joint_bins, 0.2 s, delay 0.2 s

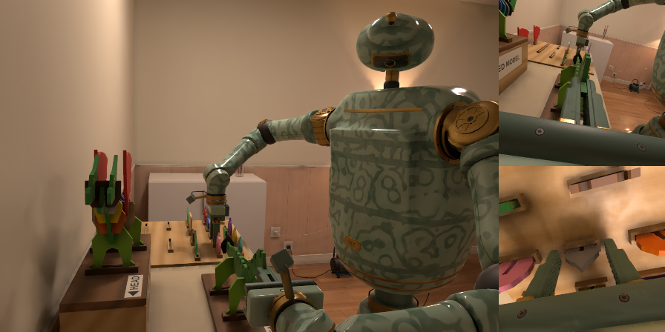R joints 74 83 -100 107 -123 69 19, 352 -461 28, 0 0 -100, -17 -98 0, 56. L joints 37 35 -35 73 -75 101 -127, 462 144 161, -17 -98 1, -98 17 0, 6. Torso joints 331. Base. Camera 745 693 428, -40 -91 -12, -92 40 4

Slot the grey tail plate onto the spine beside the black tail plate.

128 128 128 129 127 128 129 67 128 128 128 128 128 128 128 0 128 128 128 128
